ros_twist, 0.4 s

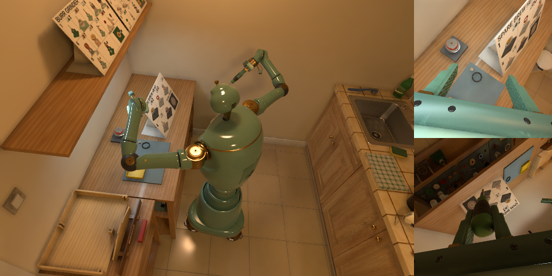R 354 -508 1134, 31 68 -67, -51 71 49, 29. L 545 230 1146, 51 -29 -81, -51 -86 -1, 85. Camera -386 790 2195, 38 -51 -77, -75 -66 7

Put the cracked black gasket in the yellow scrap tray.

right_twist: {linear: {x: 0.111, y: 0.064, z: 0.000}, angular: {x: 0.00, y: 0.00, z: 0.21}}
right_gripper: {position: 0.000}
left_twist: {linear: {x: -0.037, y: 0.116, z: 0.000}, angular: {x: 0.00, y: 0.00, z: 0.21}}
left_gripper: {position: 0.085}
